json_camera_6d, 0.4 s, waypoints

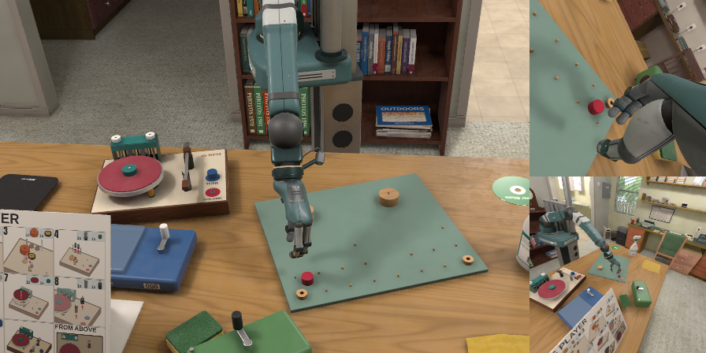R 60 141 1280, -12 84 54, 24 55 -80, 34, tips 15 22 124, 24 71 125, 7 71 125. Base. Camera 924, -6 -82 -57
{"arm": {"position": [0.060, 0.141, 1.280], "rotation": [0.964, -0.035, 0.264, 0.240, 0.547, -0.802], "gripper": 0.034, "thumb": [0.015, 0.022, 0.124], "index": [0.024, 0.071, 0.125], "middle": [0.007, 0.071, 0.125]}, "base": [0.000, 0.000, 0.000]}

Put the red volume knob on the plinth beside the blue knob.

{"arm": {"position": [0.089, 0.175, 1.252], "rotation": [0.942, -0.047, 0.332, 0.305, 0.528, -0.793], "gripper": 0.034, "thumb": [0.015, 0.022, 0.124], "index": [0.024, 0.071, 0.125], "middle": [0.007, 0.071, 0.125]}, "base": [0.000, 0.000, 0.001]}
